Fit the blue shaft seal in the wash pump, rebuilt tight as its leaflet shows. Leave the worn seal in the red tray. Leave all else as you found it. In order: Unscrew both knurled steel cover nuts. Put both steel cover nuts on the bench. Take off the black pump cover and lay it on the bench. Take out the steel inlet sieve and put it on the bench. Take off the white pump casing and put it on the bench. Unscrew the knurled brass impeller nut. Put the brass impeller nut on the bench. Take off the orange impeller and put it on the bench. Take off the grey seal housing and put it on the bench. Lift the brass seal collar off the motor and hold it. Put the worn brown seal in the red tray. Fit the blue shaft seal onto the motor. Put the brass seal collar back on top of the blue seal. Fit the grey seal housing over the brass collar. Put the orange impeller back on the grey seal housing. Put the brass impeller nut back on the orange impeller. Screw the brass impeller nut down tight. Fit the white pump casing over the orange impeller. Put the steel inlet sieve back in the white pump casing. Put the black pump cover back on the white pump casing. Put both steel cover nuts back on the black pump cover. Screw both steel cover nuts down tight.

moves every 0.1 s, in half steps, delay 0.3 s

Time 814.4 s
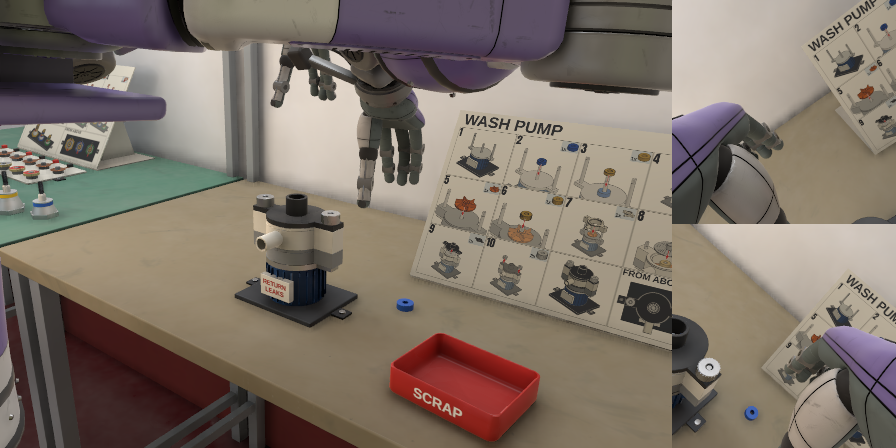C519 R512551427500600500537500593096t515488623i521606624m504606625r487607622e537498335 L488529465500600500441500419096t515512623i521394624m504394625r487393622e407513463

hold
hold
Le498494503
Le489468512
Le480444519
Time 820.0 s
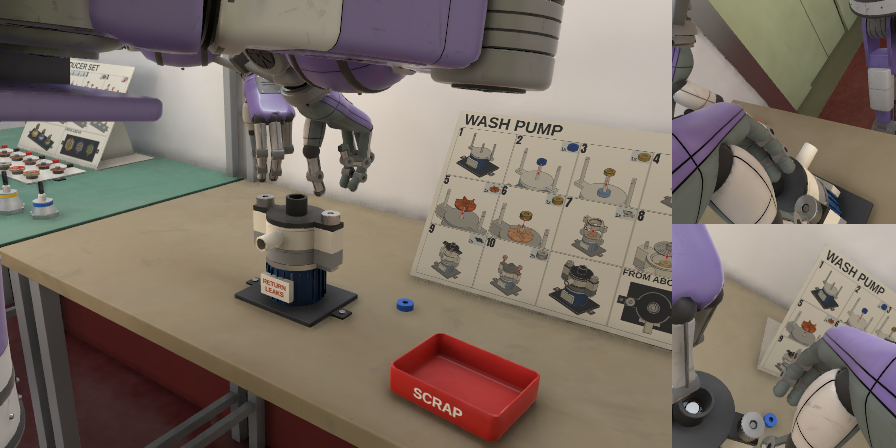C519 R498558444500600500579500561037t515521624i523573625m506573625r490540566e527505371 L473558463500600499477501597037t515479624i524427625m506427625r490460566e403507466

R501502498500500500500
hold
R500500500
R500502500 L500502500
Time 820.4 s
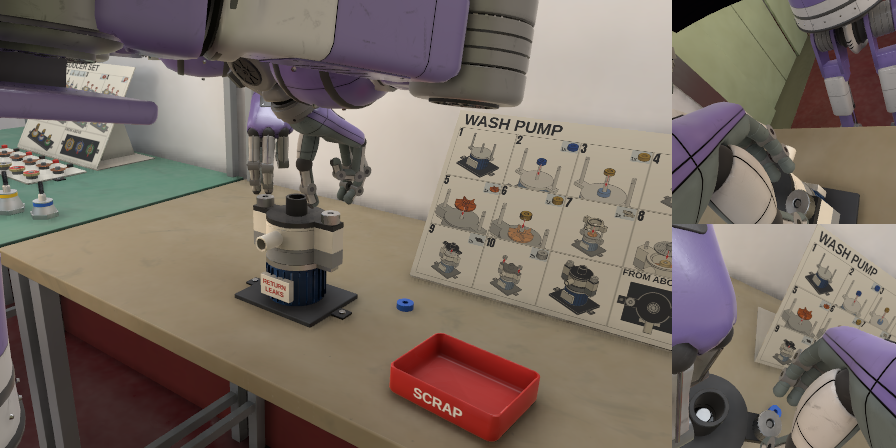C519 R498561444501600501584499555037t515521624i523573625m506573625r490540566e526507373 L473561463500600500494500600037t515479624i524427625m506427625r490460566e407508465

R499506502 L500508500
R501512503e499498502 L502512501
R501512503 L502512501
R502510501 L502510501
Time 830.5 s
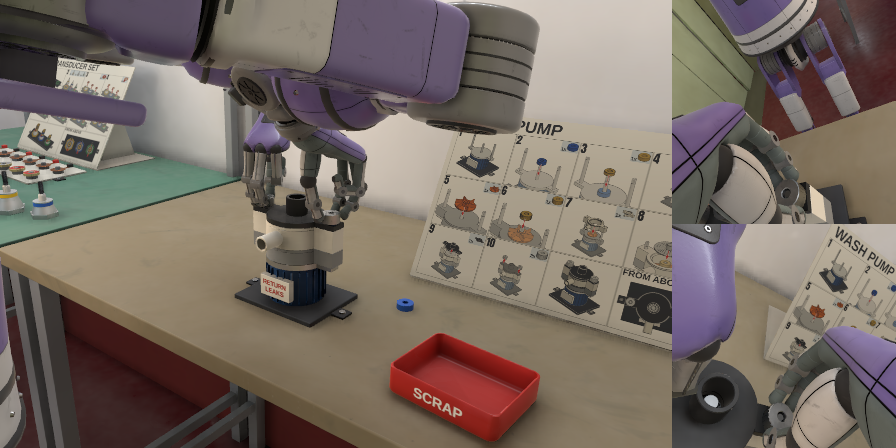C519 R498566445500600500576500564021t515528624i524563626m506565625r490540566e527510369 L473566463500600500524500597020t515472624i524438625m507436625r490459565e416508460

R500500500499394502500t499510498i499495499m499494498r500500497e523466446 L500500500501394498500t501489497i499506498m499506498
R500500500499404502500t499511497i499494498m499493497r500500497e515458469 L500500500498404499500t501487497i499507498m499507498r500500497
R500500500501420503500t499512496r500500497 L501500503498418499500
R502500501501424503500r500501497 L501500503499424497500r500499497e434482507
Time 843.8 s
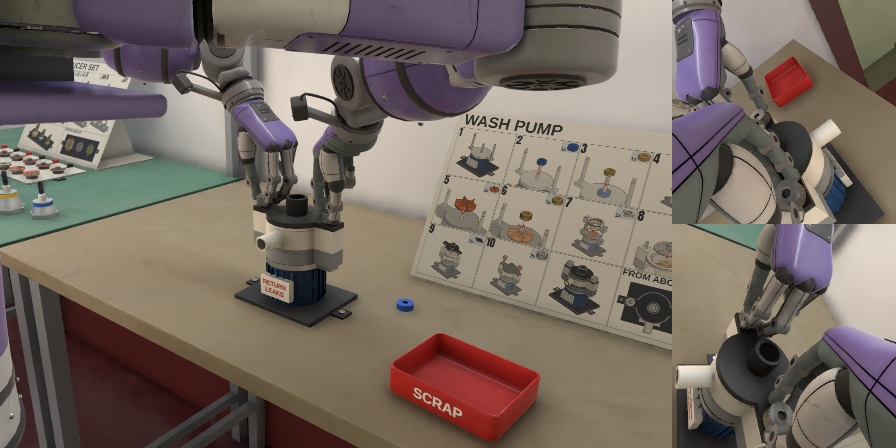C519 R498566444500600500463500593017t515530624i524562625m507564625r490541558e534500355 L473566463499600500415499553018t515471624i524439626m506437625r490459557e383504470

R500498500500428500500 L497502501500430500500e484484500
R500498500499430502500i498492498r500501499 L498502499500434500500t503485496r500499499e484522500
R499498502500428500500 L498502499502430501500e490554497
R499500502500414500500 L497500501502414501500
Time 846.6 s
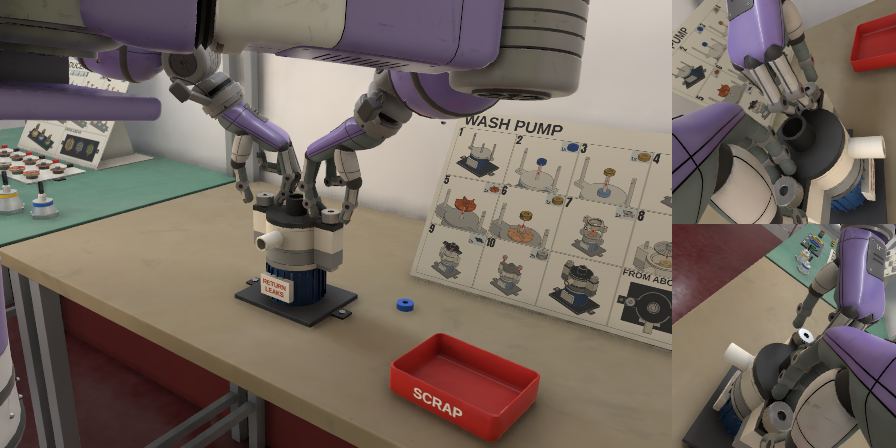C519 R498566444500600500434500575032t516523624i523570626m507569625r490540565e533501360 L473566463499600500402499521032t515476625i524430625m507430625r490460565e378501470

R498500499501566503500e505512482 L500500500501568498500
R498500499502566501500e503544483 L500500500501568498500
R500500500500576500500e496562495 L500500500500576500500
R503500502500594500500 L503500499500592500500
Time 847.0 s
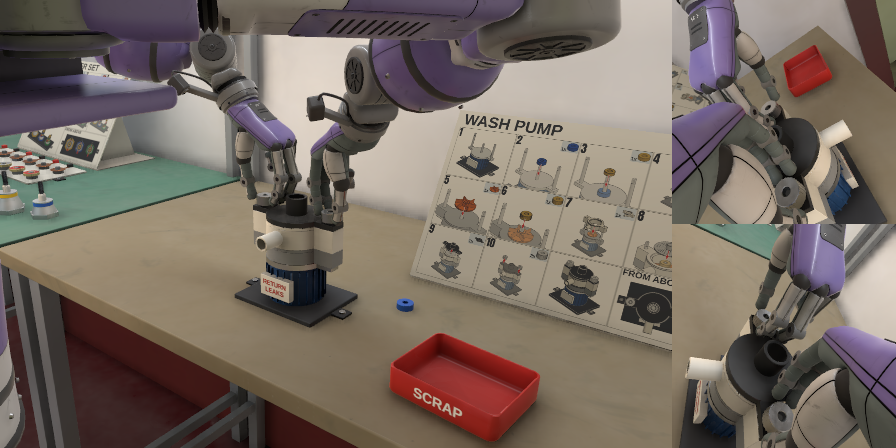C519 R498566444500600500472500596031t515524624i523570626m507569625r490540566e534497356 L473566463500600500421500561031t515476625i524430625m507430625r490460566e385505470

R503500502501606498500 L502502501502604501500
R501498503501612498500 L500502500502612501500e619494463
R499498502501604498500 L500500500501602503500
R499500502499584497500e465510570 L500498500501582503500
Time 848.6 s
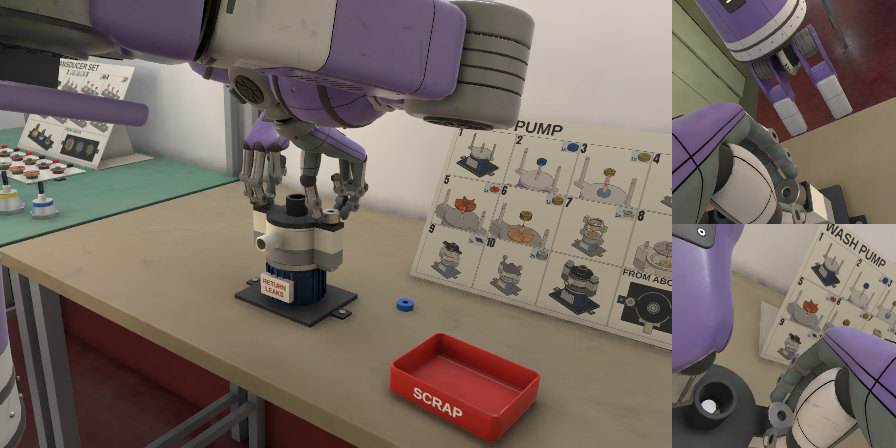C519 R498566444500600501583500556021t515528625i524564626m507564626r490540566e525511372 L473566463500600500535500594021t515472625i524436625m507436626r490460566e420506459

R500500500500474500500t501512497i499496498m500495498r500500497 L500502500500474500500t500492498i499502499m499505498r500500499
R500500500500452500500t500510498i499495499e522484464 L502500501500452500500t501488497i499504499m499508498r500500497
R500500500500420500500r500500497 L502500501500422500500i499504498e420502536
R500498500500402500500t500510498r500500497 L500500500501402498500t501489497i499505498m500507497r500500497
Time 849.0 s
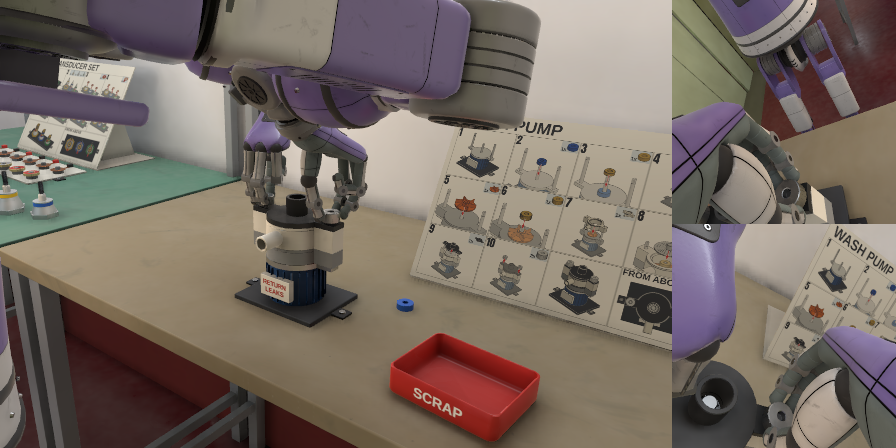C519 R498566444500600500574500568019t516530624i523563625m506564625r490540564e527510369 L473566463499600500520500598019t515472624i524438625m506437626r490460565e417506460

R501500498500396500500t500511497i499494498m500495498 L499500502501394498500t501487497m500508497r500500497
R501500498499398502500t500513496i499493498m500493498r500500497e517460457 L499500502498398499500t501485496i499506498e396494522
R500500500501412503500 L499500502498412499500r500500497
R500500500501422503500r500501497 L499500502499422497500
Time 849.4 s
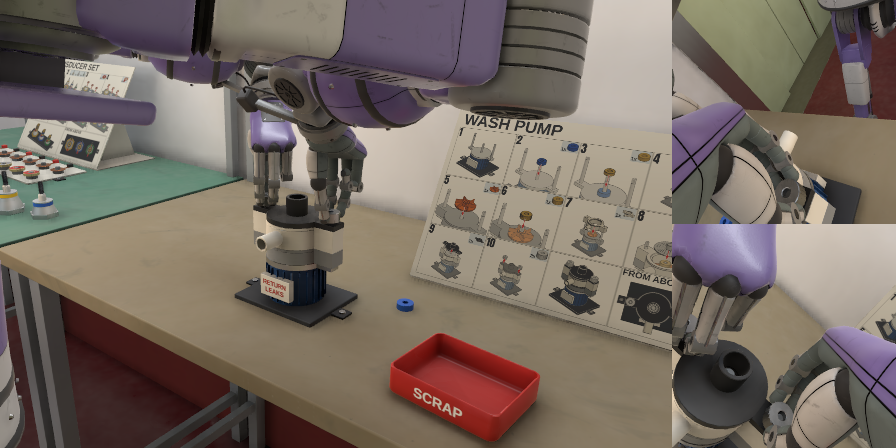C519 R498566444501600500521500598018t516530624i523563626m506564625r490540561e533506357 L473566463499600501460499592018t515471624i524439625m506438626r490460562e398507467

R502500501502428501500 L499500502499428497500t501486496m500509496r500499497e443478507
R502500501500430500500 L499500502500430500500e459460507
R502500501500430500500r500501499e494506524 L499500502500428500500
R500500500500430500500 L499500502500430500500r500499499
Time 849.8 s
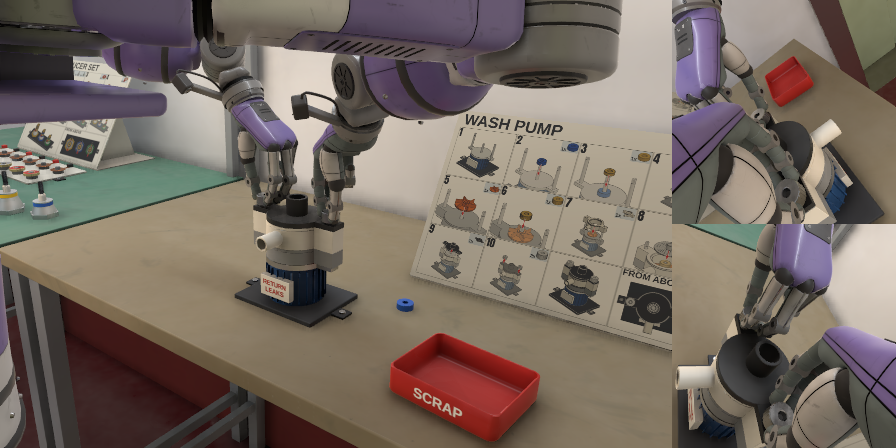C519 R498566444500600500463500593018t515530624i523562626m506564625r490541557e534500355 L473566463500600500415500553018t515471624i524439625m506438626r490460558e383503470

R500498500502428501500 L497500501500432500500e484484500
R499500502500428500500 L498500499500432500500e485522498
R499500502500428500500 L498500499500428500500r500499499e490552494
R499500502500416500500 L497500501502414501500e508558493
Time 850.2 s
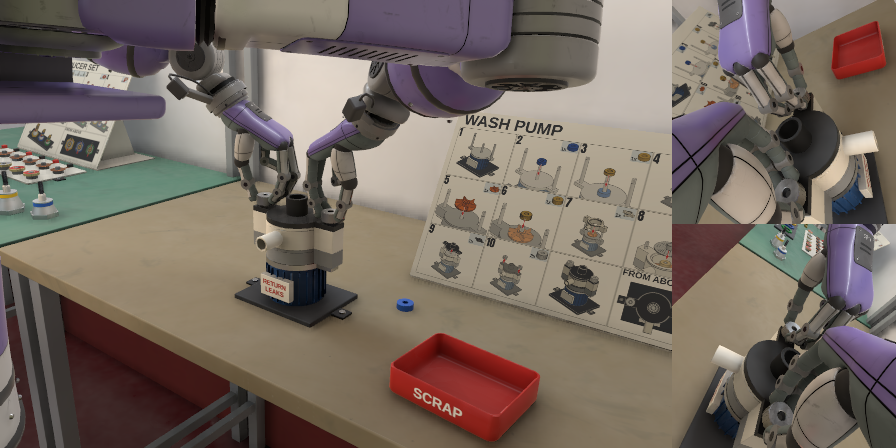C519 R498566444500600500422500562018t516530624i523563626m506563625r490542556e532503361 L473566463500600500400500505018t515470624i524439625m507437626r490458556e378496470

R500500500501400498500 L499500502502400501500
R498500499499390497500 L499500502502390501500
R497500501499394497500e429492598 L499500502502392501500e578528491
R497500501498412499500 L500500500502410501500
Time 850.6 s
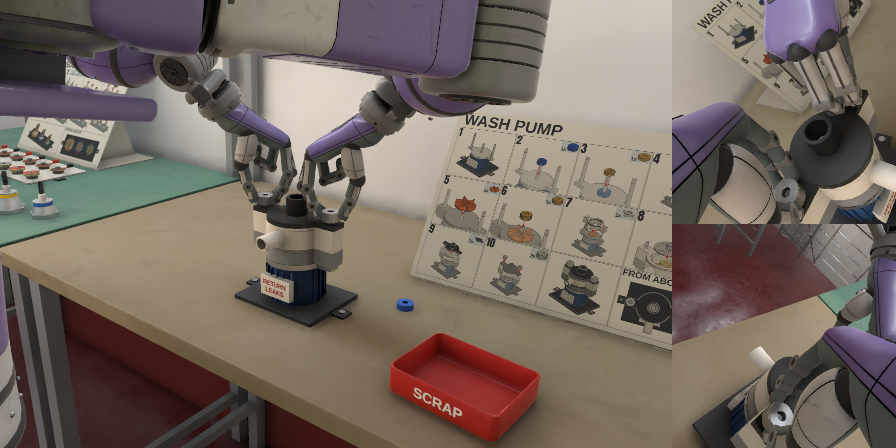C519 R498566444499600501400499505018t516530624i523562626m506563625r490542556e525506375 L473566463500600499416499446018t514470624i524439625m507437626r490457556e380507469

R498498499499434497500 L498500499502434501500
R498500499499462497500t498514496m500495498r500501499 L498500499502464501500
hold
L498500499501498503500t502491498i499504499m499508497
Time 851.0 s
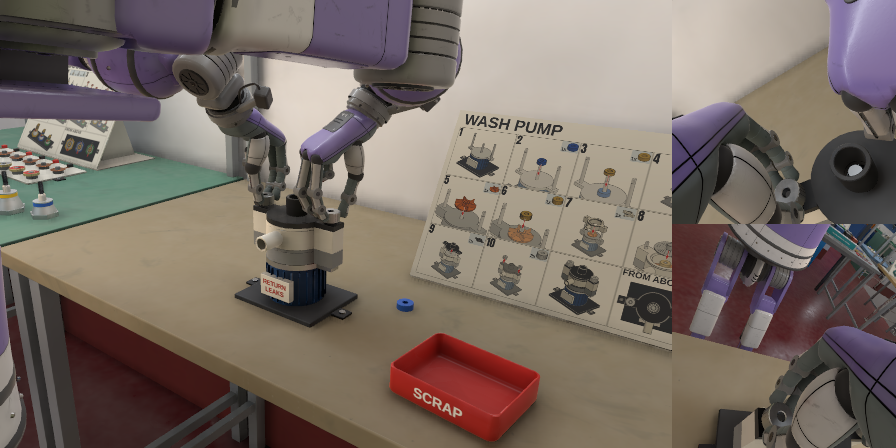C519 R498566444499600500417499444018t516529624i523562625m506562625r490542556e512505391 L474566463501600499466500406018t515470624i524439625m507437626r490457556e394512467

hold
hold
R497500501499504497500t499510497i500496498m500496498 L498500499500504500500t501493498i499503499m500506498
R497500501499510497500t500503499i500499499m500499499 L498500499500508500500t500497500i500501500m500502500
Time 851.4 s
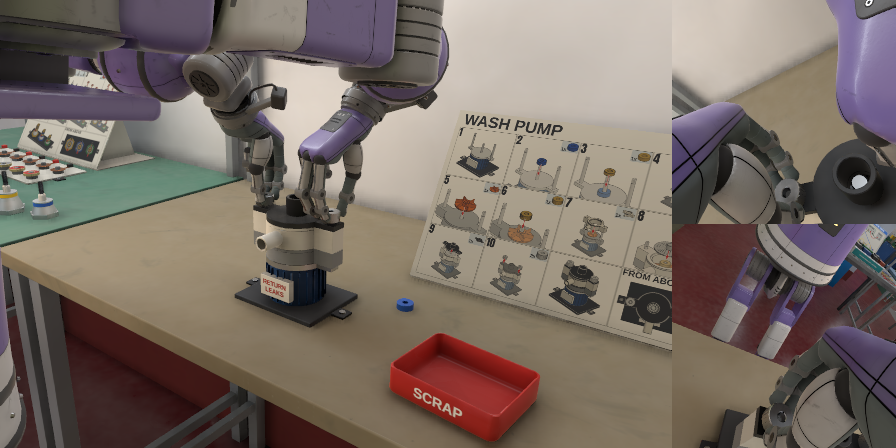C519 R498566444499600500420499440018t515529624i523562625m507563625r490543555e511505392 L474566463500600500471500404018t515471624i524438625m506437626r490457556e395512467

R498500499500518500500t500499500i500501500m500501500 L498500499500518500500t500501500i500499500m500499500
R500500500500532500500t500499500i499501500m500501500 L498500499500534500500i500499500m500499500e470486508
R500500500499564497500t500499500i500502500m500502500 L500500500500564500500t499502500i500499500m500498500
R500500500499594497500t500498500i500503500m500503500e565500420 L500500500500592500500t499502500i500498500m500497500
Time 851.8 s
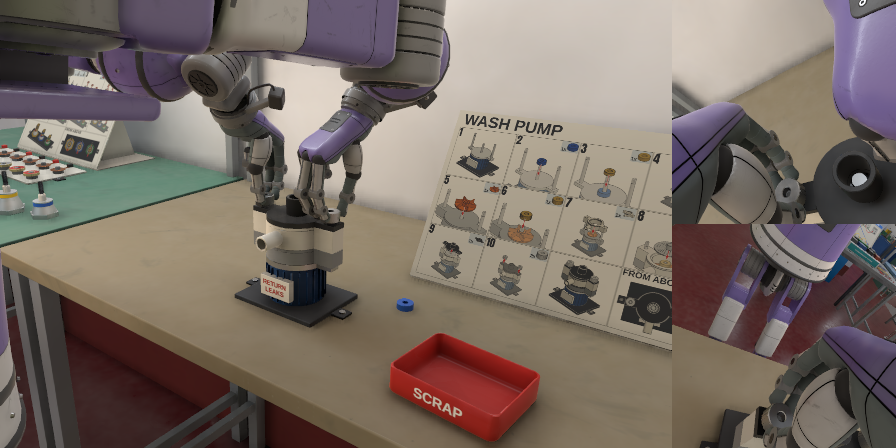C519 R498566444499600500415499448021t515527624i524562625m507564625r490543555e512506391 L473566463500600500461500408021t516472625i524437625m506436626r490457556e394512467

R503500499500606500500t500496500i500507500m500505500r500499502 L498500499498606499500t499505500i500495500m500494500r500501502
R503498499502606501500i500506500r500499505e561492403 L498498499498606499500t500503500i500494500r500501505e442466506
R501500498502598501500t500498500r500497506 L499498502498598499500t500502500i500496500m500497499r500501505e468458505
R500498500502586501500r500498506 L501498503498584499500r500501506
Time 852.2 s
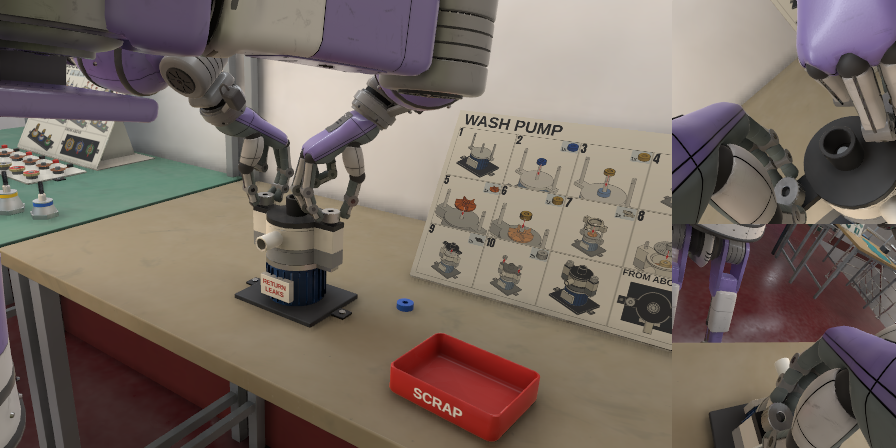C519 R498566444501600499401501511029t515524624i524568625m507568625r490542557e523506377 L473566463499600500413499451029t515476625i524433625m506431626r490458557e381508469

R502498501502578501500r500499505 L500498504498576499500r500501505
R500502500502574501500t500501500m499501500r500500504e520464456 L500500504498574499500r500501504
R500500500502570501500 L503498504499570497500
R501500498502570501500 L502498501499570497500r500500501e531512499
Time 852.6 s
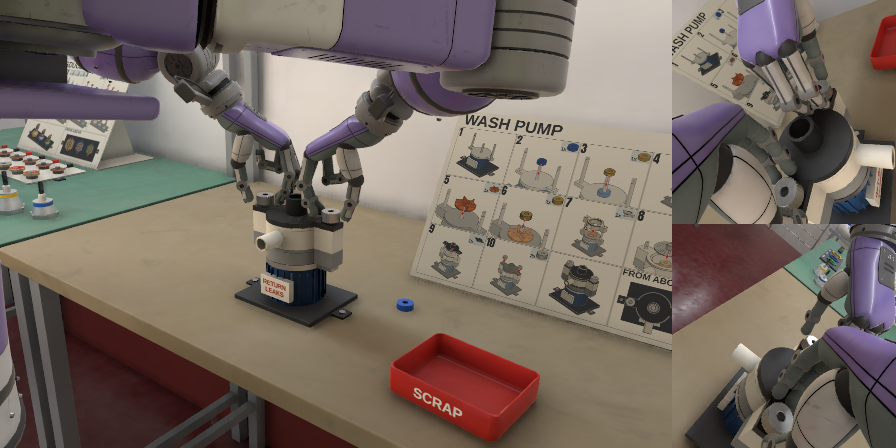C519 R498566444500600499421501562032t515523624i524570625m507569625r490540564e532503361 L473566463499600500400499504032t515477625i524430625m506430625r490459564e377501470

R499500497500568500500e505478482 L501500498500570500500
R497498498499566502500e504514484 L501498498500568500500
R498502499499566502500e502546488 L501502498500566500500
R502500501500578500500e497562496 L502500501500576500500
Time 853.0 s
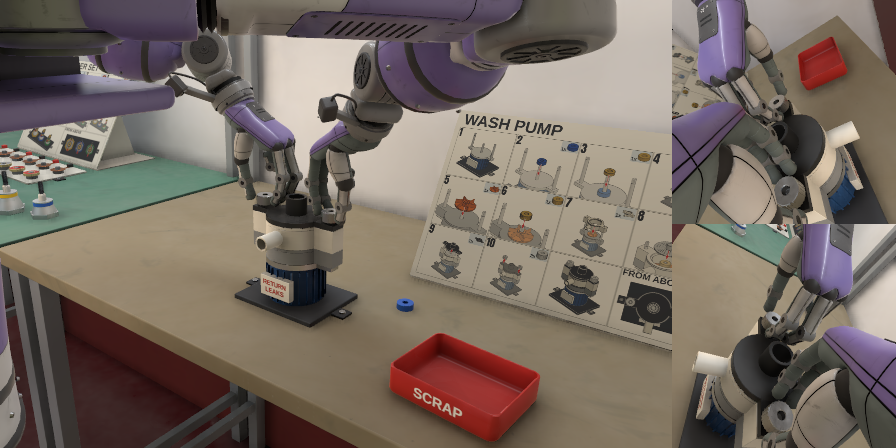C519 R498566444501600500462500592031t515524624i524570625m506570625r490540566e534495356 L473566463500600500415500552032t515477625i524430625m506429625r490460566e383503469

R503498502501596498500 L502500501500596500500
R503500504501608498500 L500502500500606500500
R501498503501610498500 L500500500502610501500e614492463
R499500502501600498500 L500500500502600501500
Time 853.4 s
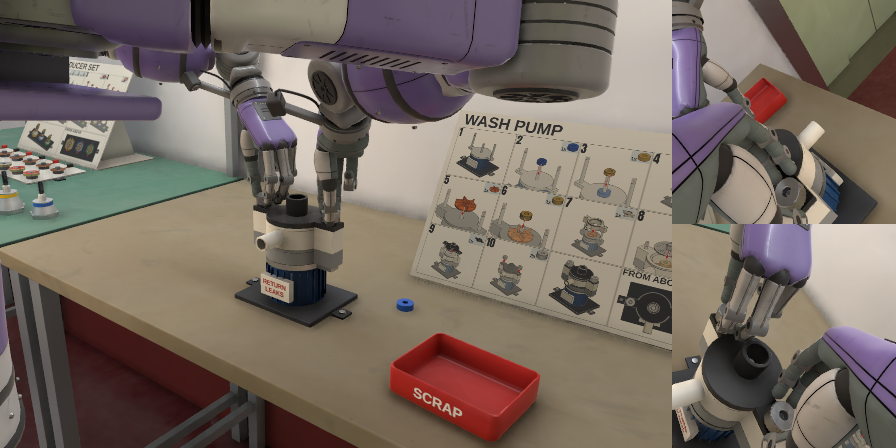C519 R498566444499600500528501596031t515524624i524570625m506570625r490540566e533506356 L473566463501600500467501594032t515477625i524430625m506430625r490460566e397507468

R500500500501580498500e467508567 L500498500502580501500
R498502499498550499500 L500500500503550504500
R498498499498522499500 L500498500503522502500
R500500500498506499500 L500500500
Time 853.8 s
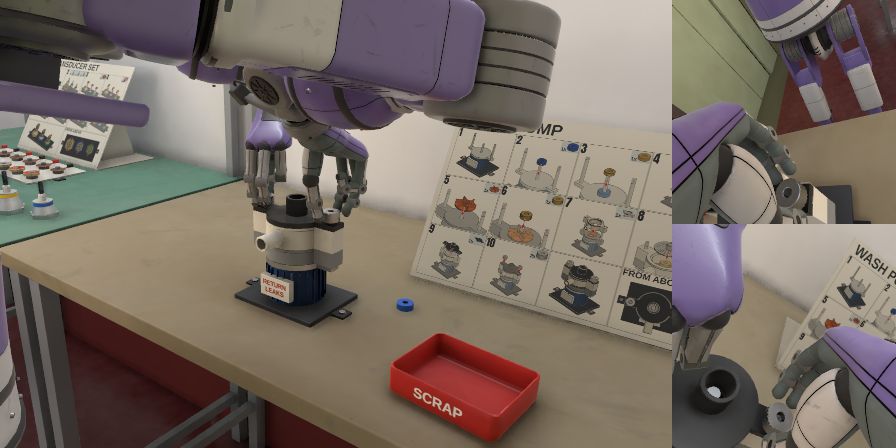C519 R498566444499600501578500563031t515524624i524570625m506570625r490540566e527511369 L473566463501600499526501596032t515477625i524430625m506430625r490460566e417506460

hold
hold
hold
Rt500502500i500498500m500498500 Lt500496500i500503500m500502500
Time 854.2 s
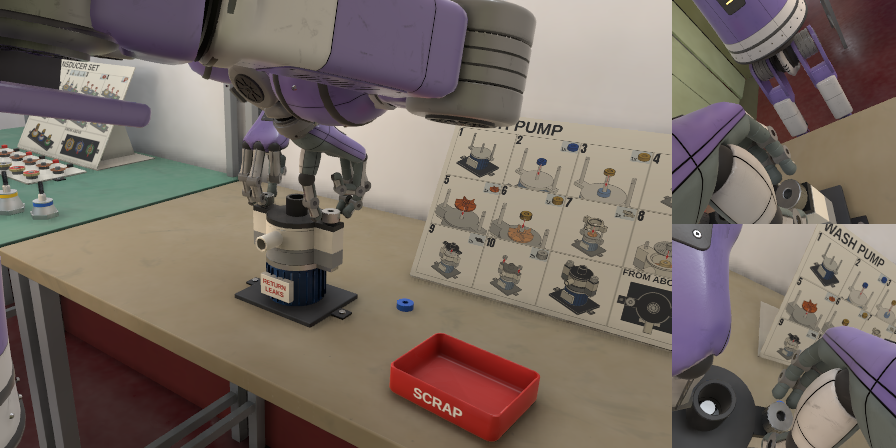C519 R498566444500600501584500555031t515524624i524570625m506570625r490540566e526511372 L473566463500600500536500593032t515477625i524430625m506430625r490460566e420506459

Rt500505500i500496500m500496500 Lt500494500i500505500m500504500
R500500500500498500500m500496500 L499500502500498500500i500505500m500505500
R500500500500496500500t500504500i500496500m500496500 L499500502500496500500t500498500i500506500m500505500
R500500500500494500500t500504500i500496500m500496500 L500500500500494500500t500500499i500506500m500505500
R500500500500490500500t500499500i500496500m500496500 L501500498500490500500t500501500i500506500m500505500
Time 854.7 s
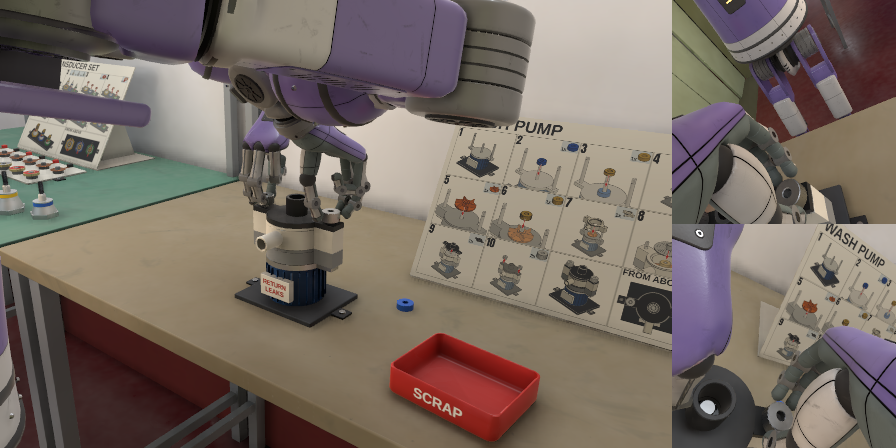C519 R498566444500600500583500555024t515528624i524567625m506567625r490540566e526510372 L473566463500600500535500594024t515473625i524434625m506433625r490460566e420506459

R500500500500480500500i500496500m500501500 L500500500500478500500t500498500i499501500m500500499
R500500500500464500500t500502500i500501500m501500500 L502502501500464500500t501491498i499502499m500501499r500500499
R500500500500432500500t500508498i500499499m500498499r500500499e527480448 L502502501500434500500t501486497i499505498m500504498r500500497e439502528
R500500500500406500500t501513497i499495498m500494498r500500497 L500500500500406500500t501486496i499508497m500507497
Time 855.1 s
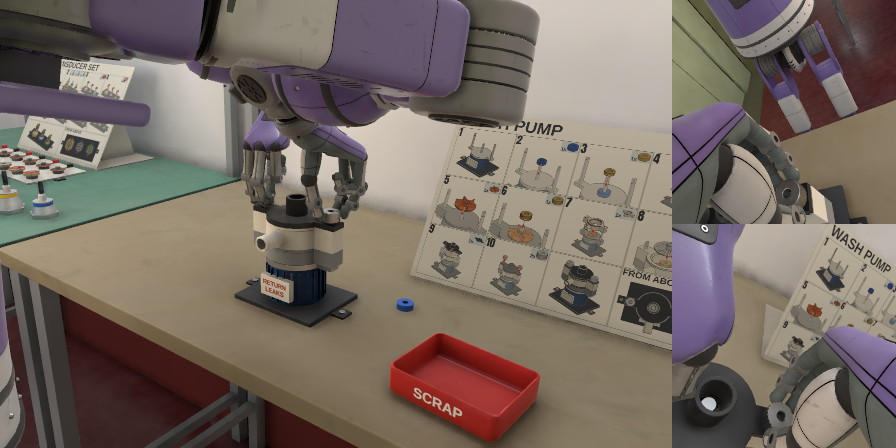C519 R498566444500600500579500562021t515527625i524563625m506564625r490540566e527510370 L473566463500600500527500596021t515473625i524439626m506437625r490460566e418506460

R501500498500394500500t501515495i499493498m500493497 L500500500500394500500r500500497
R501500498499394502500t500514496r500500497e522466448 L500500500498396499500t501487496m499508497r500500497e392496529
R501500498501406503500r500500497e514456471 L500498500499406497500
R502500501501420503500r500500497 L500498500499418497500t502486496r500500497
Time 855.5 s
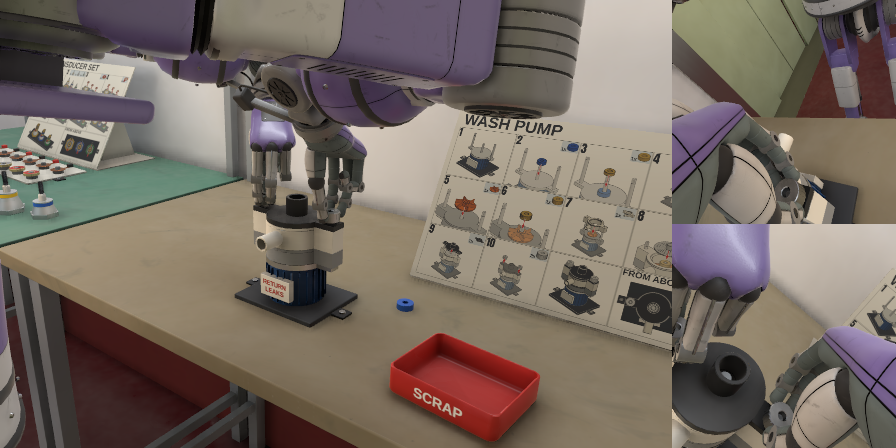C519 R498566444501600499520501598018t516530624i524564625m506564625r490540563e532506358 L473566463499600501459499591017t514470624i524439625m507436625r490460562e401507466

R502500501502426501500r500500497 L499498502499424497500
R502498501502428501500r500501497 L501500503500428500500i498507498r500499497e453470506
R502500501500430500500 L501500503500430500500
R501500503500428500500e489516528 L499500502500428500500e476456502
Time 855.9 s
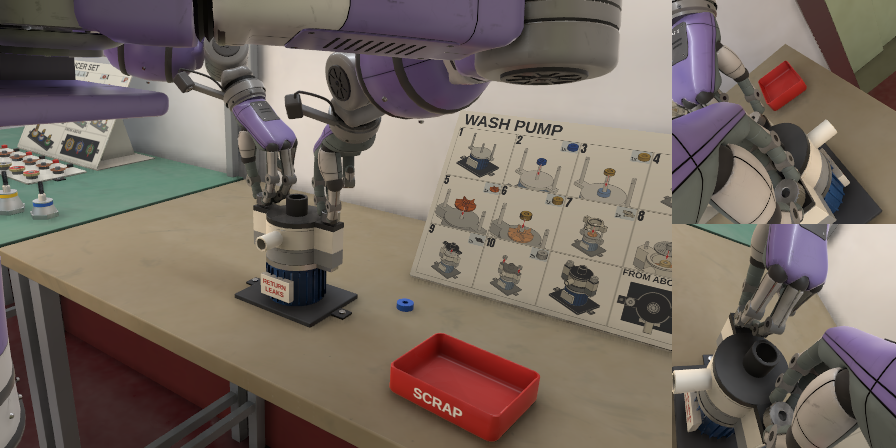C519 R498566444500600500468500595018t516530624i524563625m507564625r490540560e534499355 L473566463500600500418500557017t514470624i524439625m506437625r490460559e384504470

R499498502500428500500m499493498r500501498 L499500502500430500500r500499499
R499498502500430500500 L498500499500432500500e485504498
R499500502500430500500 L498500499500432500500e486544497
R499500502500420500500 L499502502500420500500e498562495
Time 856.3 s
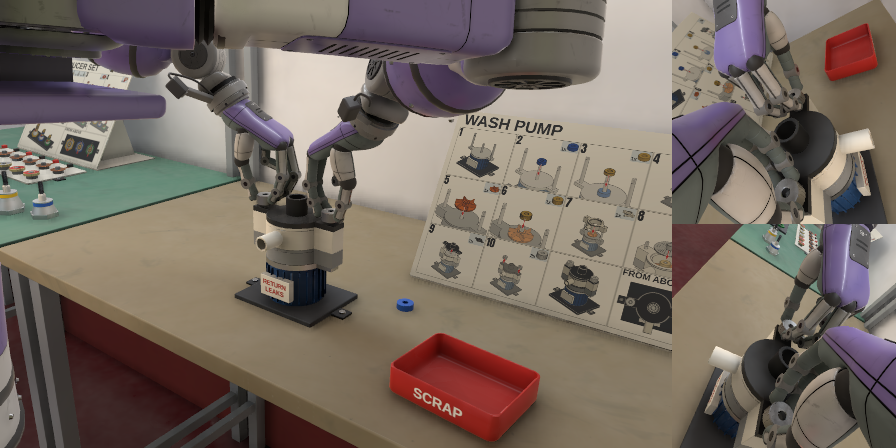C519 R498566444500600500425500567018t516530624i524563625m506564625r490542557e532502360 L473566463499600500400499510017t515470624i524439625m506437625r490458557e379496470

R499500502500404500500 L499500502500404500500
R499500502498392499500t498514496r500501500 L499500502500392500500
R497500501498392499500e430496601 L499500502502390501500
R497500501498402499500 L499500502502400501500
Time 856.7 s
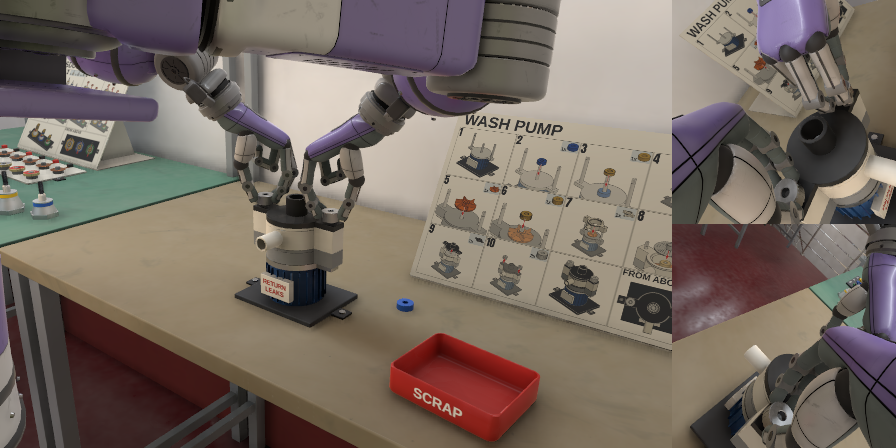C519 R499566444499600501400499504018t517530624i524563625m506563625r490542556e526506373 L473566463500600499416500445017t514470624i524439625m506436625r490458556e379506469

R497498501499424497500 L499500502502422501500
R497498501499452497500 L497500501502452501500
L497500501501478503500
R497500498497494498500
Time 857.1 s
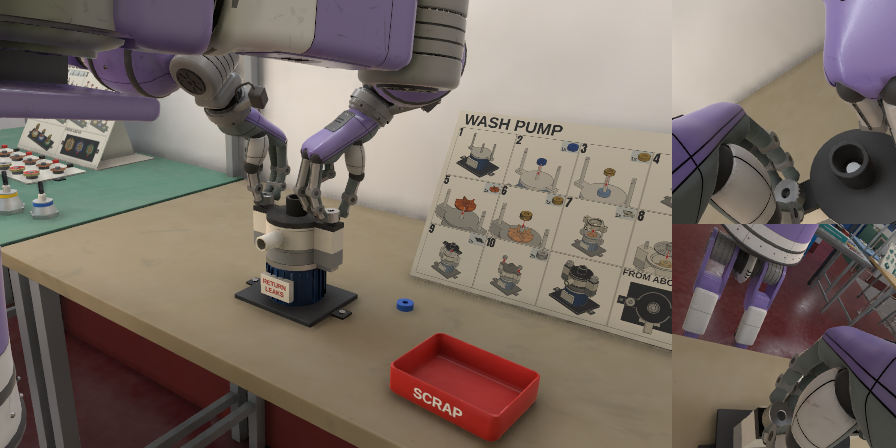C519 R499566444499600501415499448018t516530624i524563625m506563625r490543556e513506390 L474566463501600500462500408017t515470624i524439625m506437625r490458556e393512467

Rt497514496
Rt497513496m500495498 Lt501487497r500499499
R497500501499502497500t499506498i500497499m500498499 L497500501500502500500t501494499i499504499m500503499
R497500501499506497500t501500500i500501500m500501500 L497500501500506500500t500500499i500499500m500499500r500501500
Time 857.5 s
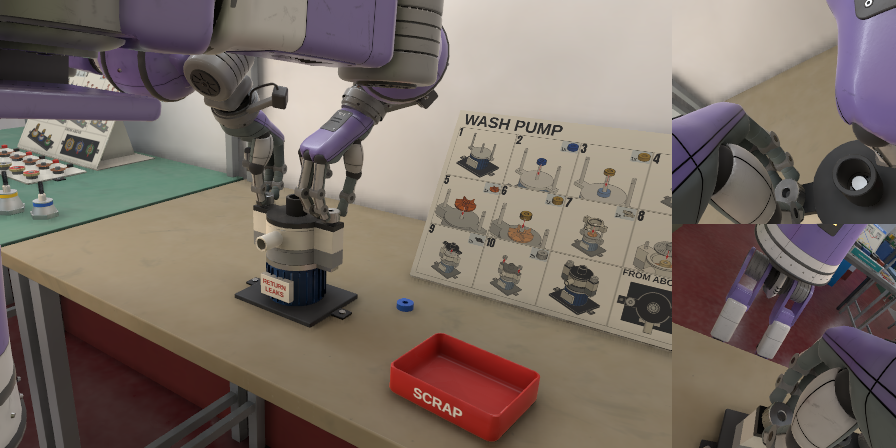C519 R498566444499600500420499440018t516530624i524563625m506563625r490543556e511505392 L474566463500600500471500404017t515470624i524439625m506437625r490458556e395513467

R498500499501514498500t501499500 L497500501500516500500t500501500r500501501
R498500499500524500500t500499500i500502500m500502500 L498500499500526500500t500501500i500498500m500498500e480488507
R498500499498550499500t500499500i500503500m500502500e538500461 L498500499500550500500t499502500i500498500m500498500
R500500500498584499500t500498500i500504500m500504500 L498500499499584502500t499503500i500497500m500496500
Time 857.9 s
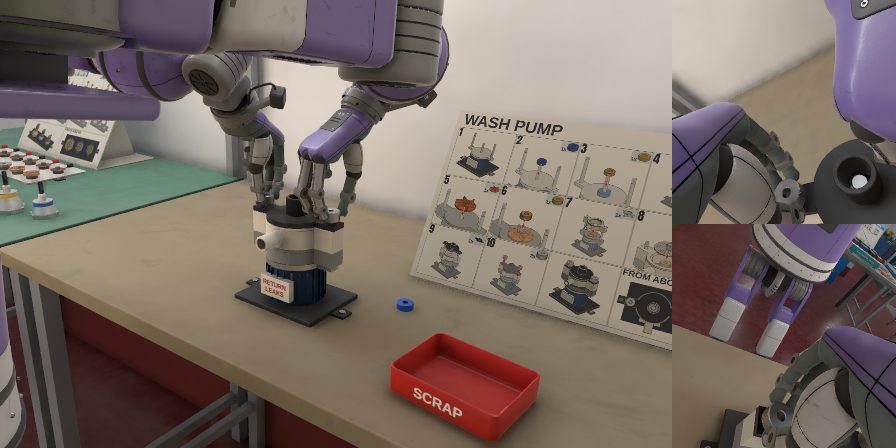C519 R498566445500600500417500444021t517528624i524564625m506564625r490543556e512506391 L473566463500600500466500406021t516472624i524438626m506436625r490458556e394512467

R501498498500602500500t500497500e570500408 L498500499500604500500t499504500i500494500m500496500r500501504
R502500497502608501500m500503500r500500501 L498500499498608499500t500502500r500501505
R501498498502602501500t499499500i500501500m500502500r500498505e553490406 L500498500498602499500r500502506e459458504
R501500498501590503500i500501500r500497506 L500498500498590499500r500501505
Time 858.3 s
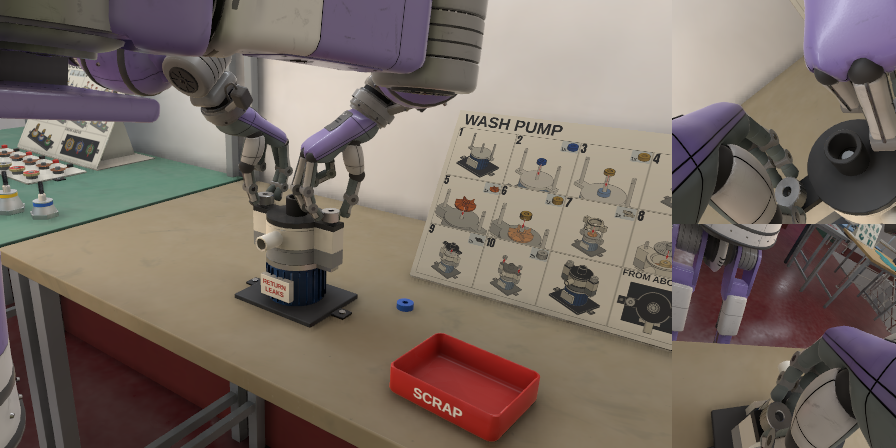C519 R498566445501600499400501493028t516525624i524568625m506567625r490543556e522506379 L473566463499600500423499436028t515475624i524433626m506432625r490458557e382508469

R502498501502580501500t499500500r500498506 L502496501499580497500r500500504
R500502500500574500500r500500504e522466453 L501500503498574499500
R500498500502572501500i500501500r500500503 L501498503498572499500
R501500498502570501500r500500502 L502498501498570499500r500500501e525510500
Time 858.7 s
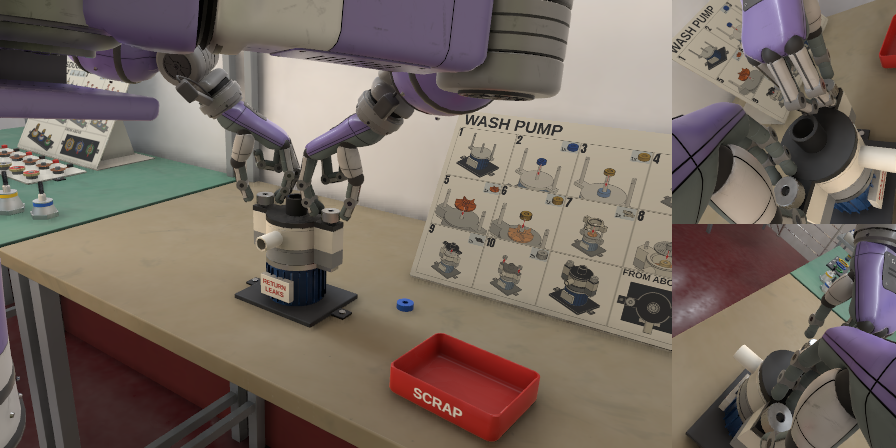C519 R498566444500600499418501557030t515524625i524569625m506569625r490540562e531504362 L473566463499600500400499498031t515476624i524430626m506431625r490460565e377501470

R499500497500568500500 L503500499498570499500
R498500499499568502500r500500501e503494486 L503500499499570497500
R497500501501568503500e502534485 L501500498499568497500
R500500500500572500500e499560490 L500500500500572500500
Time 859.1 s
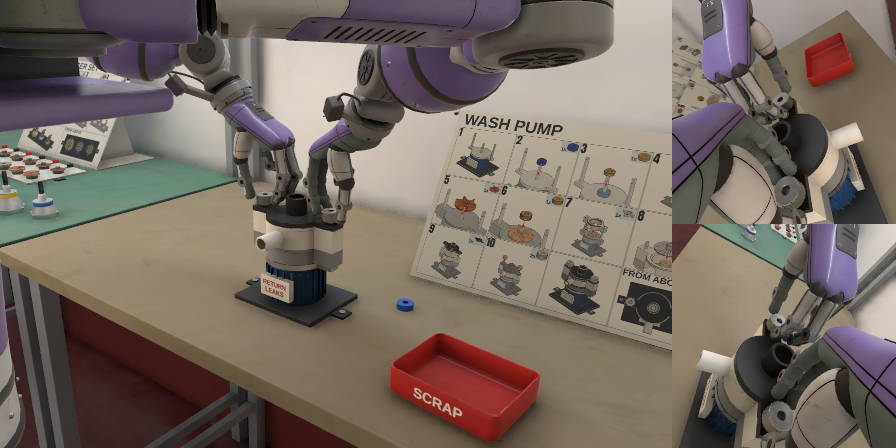C519 R498566444501600500457501590031t515524625i524570625m506569625r490540565e534495357 L473566463499600500412499548031t515476624i524430626m506431625r490460566e382504470

R502500501501586498500 L500502500502586501500
R503500502501604498500 L502500501502602501500m501499500e604500478
R503498504501612498500 L502500501502610501500
R501498503501608498500 L502498501502606501500
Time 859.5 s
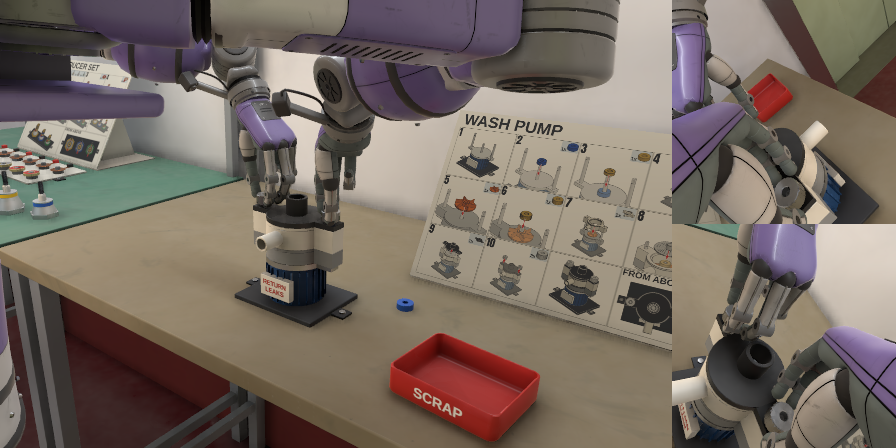C519 R498566444500600499510501599031t515524625i524570625m506569625r490540566e533504355 L473566463500600500451500587031t515476624i524430626m506431625r490460566e395507468

R500500500501588498500e466518568 L500500500501586503500
R498500499498564499500 L500500500502564501500
R498500499498534499500 L500500500503534502500
L500500500
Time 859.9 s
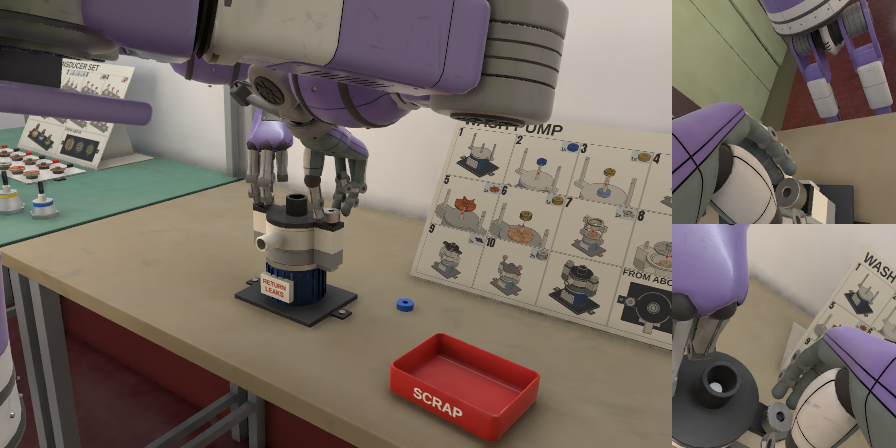C519 R498566444500600501575500566031t515524625i524570625m506569625r490540566e528510368 L473566463501600499522501598031t515476624i524430626m507430625r490460566e416507461

hold
hold
Rt500504500i500498500m501497500 Lt500497500i500505500m500503500
R502500501500498500500t500506500i500496500m501495500 L500500500500498500500t500495500i500506500m500505500
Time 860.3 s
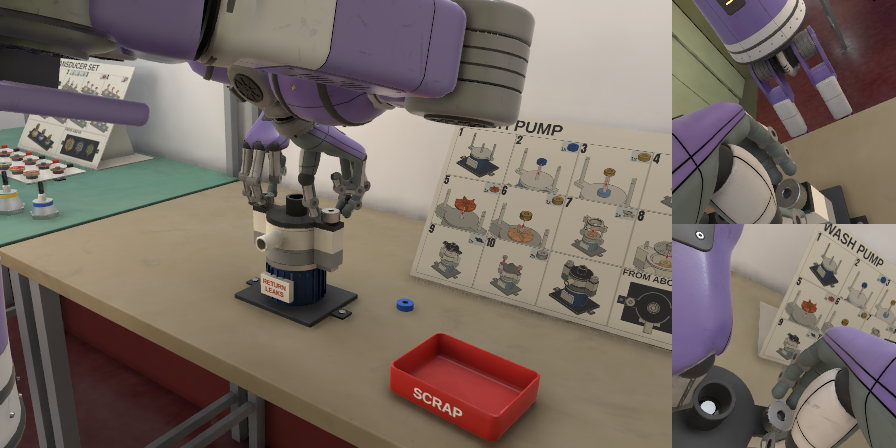C519 R498566444500600501584500554031t515524625i524570625m506569625r490540566e525510372 L473566463500600500536500593031t515476624i524430626m507430625r490460566e420506458

Lt500495500i500506500
R500500500500496500500t500505500i500496500m500495500 L500500500500496500500t500496500i500507500m500505500
R500500500500494500500t500500499i500496500m500495500 L500500500500494500500t500501500i500506500m500505500
R500500500500490500500t500499500i500496501m499500500 L500500500500490500500t500501500i499502499m500505500
R500500500500480500500i500496500e510488487 L499502502500480500500t500495499i499504499m499501500
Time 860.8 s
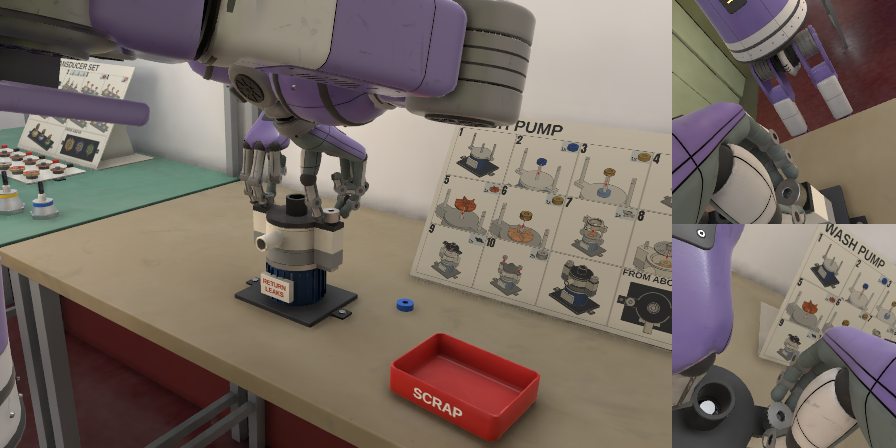C519 R498566444500600501583500555023t515528625i524566625m507565625r490540566e526510372 L473565463500600500535500594022t515472625i524437626m507434625r490460566e420506459

R500500500498464499500t500505499i499499499m500497499 L499502502500464500500t501487497i499506498m499503498r500500498e466498520
R500502500500432500500t501511497i499496498m500494498r500500498 L501500503501432498500t502482495i498509497m499506497r500500497
R498502499499406502500t501514496i499494498m500492498r500500497 L502500501501406498500t503482495i498510497m500508497r500500497
R498498499500394500500m500494498r500500497e530470430 L500500500500394500500m500508497r500500497e391502535
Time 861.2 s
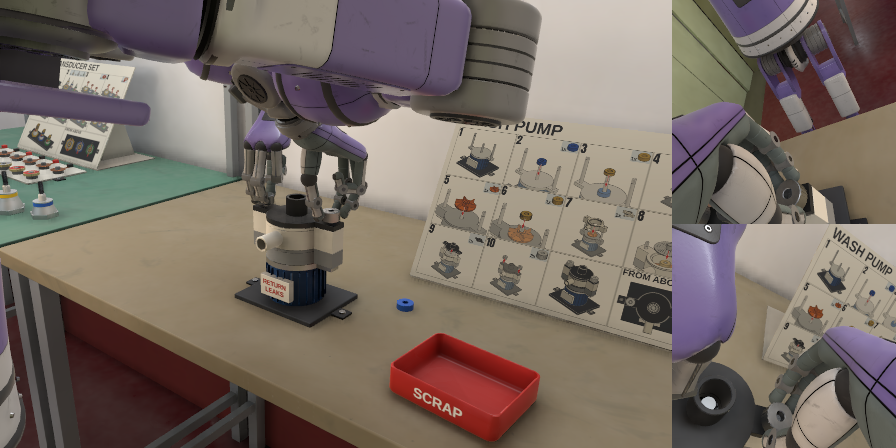C519 R498565444500600501576499564022t515527625i524563626m506564625r490540566e528508369 L473566463499600500524500597019t514472624i524439626m506437626r490460566e416506461

R498500499500394500500t500514496i499493498m500492497r500500497 L500500500498394499500r500500497
R498500499501404503500t500515495i498492497m500491496r500500497e512458470 L499500502499406497500r500500497
R500500500501418503500r500500497 L499500502499420497500r500500497
R501500498501426503500t501515496r500500497 L499500502499426497500e439480507
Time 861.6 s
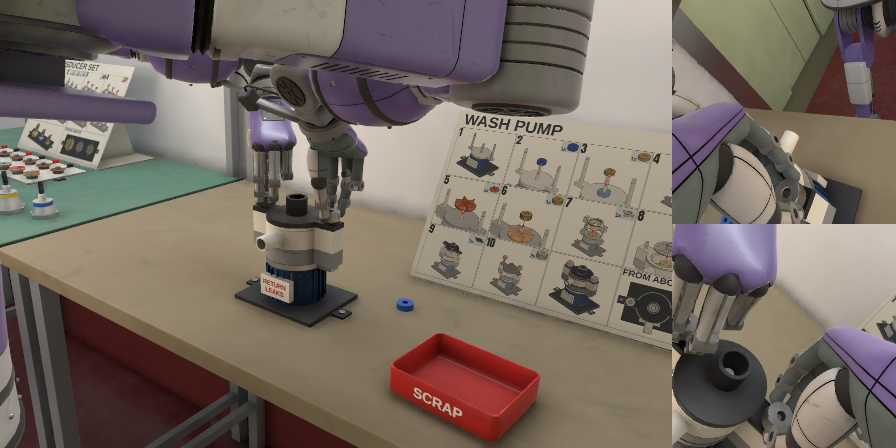C519 R498566444501600500520500598018t516530624i524563625m506563625r490540563e533503356 L473566463499600501459499591017t515470624i524440626m506437625r490459562e395506468

R503500499500428500500i499493498r500501497 L499500502500426500500t502484495r500499497e450464507
R502500501500428500500 L499500502500426500500
R500500500500426500500e492522527 L499500502500426500500e473456503
R500498500499428502500r500501499 L498500499500428500500r500499499e481472501
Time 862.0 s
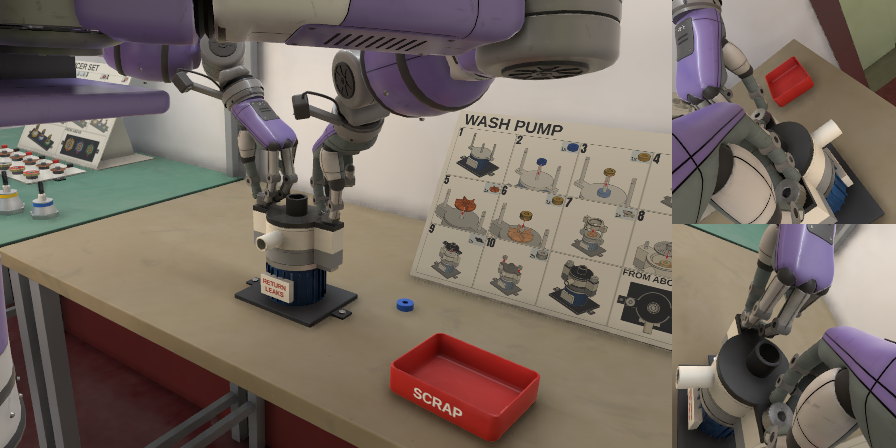C519 R498566444500600500461500592018t515530624i524563625m506563625r490540559e534498356 L473566463500600500415500553017t515470624i525439626m506437625r490459559e382502470

R499498502499430502500 L498500499500432500500e484508500
R497498501502430501500 L498502499501432498500e488536498
R498500499501422498500r499501499 L497502501502424501500
R500498500501408498500 L499500502502408501500
